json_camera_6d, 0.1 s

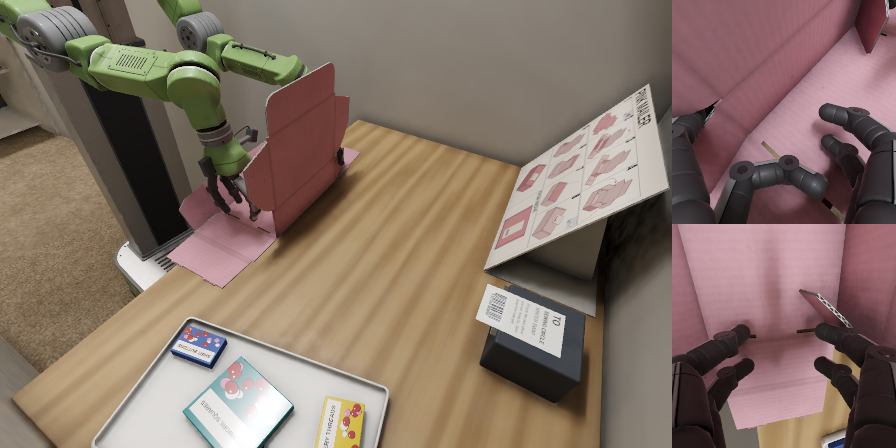R -190 -37 719, 16 77 62, 85 21 -49, 58, tips 19 -38 147, 18 36 146, -18 38 147, -18 -38 147. L -52 -136 850, 23 96 -12, -97 23 -4, 86, tips 18 37 140, 18 -65 146, -18 22 98, -18 46 147. Base. Camera 1318, 3 -73 -68
{"right": {"position": [-0.190, -0.037, 0.719], "rotation": [0.504, -0.605, 0.617, 0.848, 0.211, -0.485], "gripper": 0.058, "thumb": [0.019, -0.038, 0.147], "index": [0.018, 0.036, 0.146], "middle": [-0.018, 0.038, 0.147], "ring": [-0.018, -0.038, 0.147]}, "left": {"position": [-0.052, -0.136, 0.850], "rotation": [0.008, -0.128, -0.992, -0.973, 0.230, -0.037], "gripper": 0.086, "thumb": [0.018, 0.037, 0.140], "index": [0.018, -0.065, 0.146], "middle": [-0.018, 0.022, 0.098], "ring": [-0.018, 0.046, 0.147]}, "base": [0.000, 0.000, 0.000]}

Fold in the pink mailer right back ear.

{"right": {"position": [-0.173, -0.040, 0.728], "rotation": [0.497, -0.658, 0.565, 0.823, 0.151, -0.548], "gripper": 0.059, "thumb": [0.019, -0.038, 0.147], "index": [0.018, 0.036, 0.146], "middle": [-0.018, 0.038, 0.147], "ring": [-0.018, -0.039, 0.146]}, "left": {"position": [-0.055, -0.124, 0.866], "rotation": [-0.015, -0.101, -0.995, -0.970, 0.244, -0.010], "gripper": 0.083, "thumb": [0.018, 0.038, 0.140], "index": [0.018, -0.061, 0.147], "middle": [-0.018, 0.022, 0.098], "ring": [-0.018, 0.046, 0.149]}, "base": [0.000, 0.000, 0.000]}
